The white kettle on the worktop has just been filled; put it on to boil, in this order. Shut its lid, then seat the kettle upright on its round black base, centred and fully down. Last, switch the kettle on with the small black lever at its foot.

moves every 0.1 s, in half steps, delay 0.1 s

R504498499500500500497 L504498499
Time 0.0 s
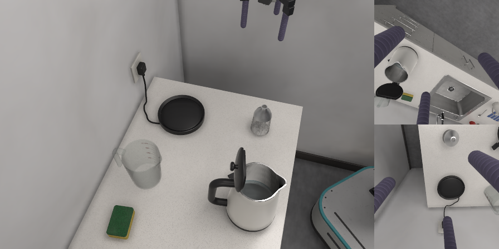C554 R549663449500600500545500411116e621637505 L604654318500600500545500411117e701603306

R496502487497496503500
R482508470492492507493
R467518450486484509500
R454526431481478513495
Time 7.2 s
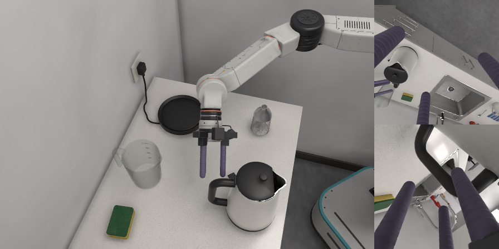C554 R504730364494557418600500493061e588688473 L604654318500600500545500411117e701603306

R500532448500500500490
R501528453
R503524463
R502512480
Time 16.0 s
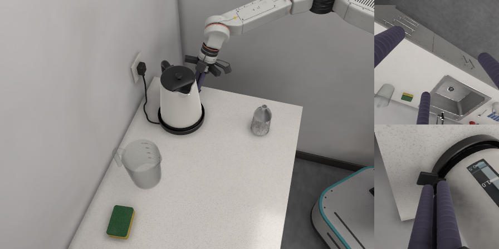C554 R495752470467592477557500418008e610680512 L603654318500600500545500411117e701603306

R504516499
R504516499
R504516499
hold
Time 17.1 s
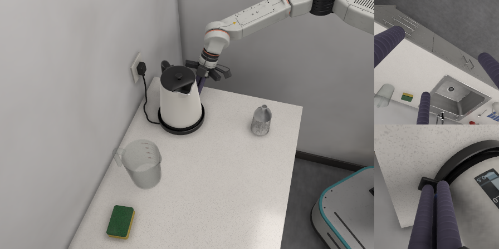C554 R495756470467592477557500418008e610681512 L604654318500600500545500411117e701603306

R513418515502500499500
R519404519504500494533
R523400526510500486500
R526408527516500478535
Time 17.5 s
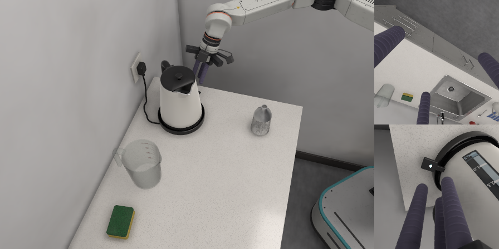C554 R498739474469593479557501418038e613678514 L604654318500600500545500411117e701603306

R522426522516500478500
R516446518511500484500
R510470511505500490500
hold
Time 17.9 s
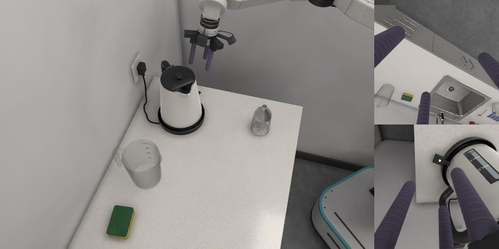C554 R501725479482598488557500418060e609671510 L603654317500600500545500411117e701603306

R504496499502500499500
hold
hold
hold
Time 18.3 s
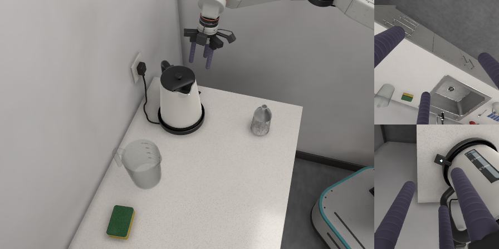C554 R502724479483598488557500418060e608670509 L604654318500600500545500411117e701603306

hold
hold
hold
hold
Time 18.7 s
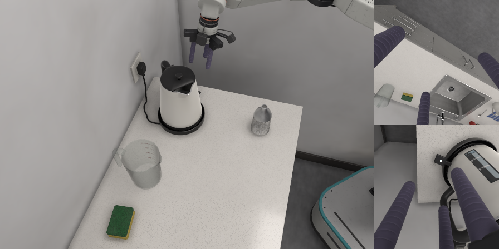C554 R502724479483598489557500418060e608670509 L604654318500600500545500411117e701603306

hold
hold
hold
hold
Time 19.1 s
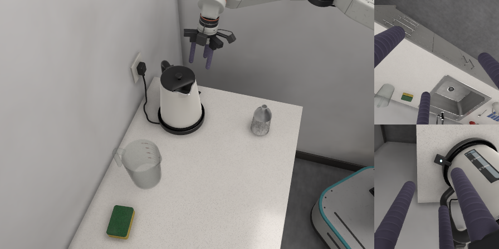C554 R502724479483598489557500418060e608670509 L604654318500600500545500411117e701603306

done
